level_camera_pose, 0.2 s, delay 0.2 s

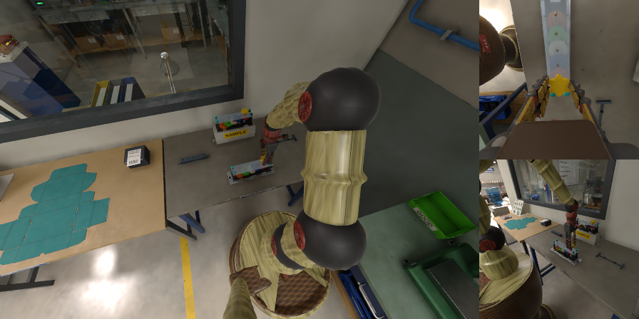R 144 754 492, 0 100 0, -27 0 96, 44. Base. Camera 891, 0 84 54, 100 0 0
R536689373500600500473500596044 B500500500

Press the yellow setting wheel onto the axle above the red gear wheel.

R536689373500600500473500596035
